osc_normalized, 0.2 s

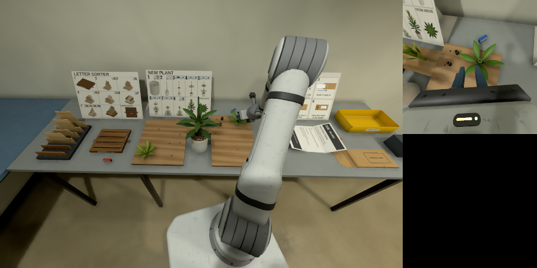R 600 -271 111, 67 7 -74, 5 -100 -4, 23. Base. Camera -1 129 739, 63 -17 -75, -26 -97 0

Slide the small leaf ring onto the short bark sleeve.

[0.099, -0.118, -0.176, -0.020, -0.075, 0.150, 0.58, 0.000, 0.000, 0.000]
